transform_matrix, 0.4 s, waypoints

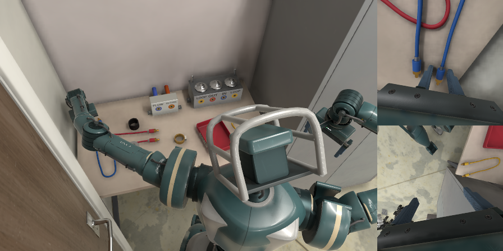R 302 -203 317, 9 -5 -99, 57 82 1, 110. L 328 747 13, 3 4 -100, -67 74 1, 34. Base. Camera -319 84 1107, 57 16 -81, 27 -96 1
right matrix: -0.818 0.568 0.089 0.302 0.566 0.823 -0.052 -0.203 -0.102 0.008 -0.995 0.317; gripper: 0.110
left matrix: -0.740 -0.672 0.026 0.328 -0.671 0.741 0.037 0.747 -0.044 0.010 -0.999 0.013; gripper: 0.034
base: 0.000 0.000 0.000

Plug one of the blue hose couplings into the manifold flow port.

right matrix: -0.818 0.568 0.088 0.302 0.566 0.823 -0.052 -0.202 -0.102 0.007 -0.995 0.317
left matrix: -0.740 -0.672 0.028 0.328 -0.671 0.740 0.035 0.747 -0.044 0.007 -0.999 0.010; gripper: 0.000
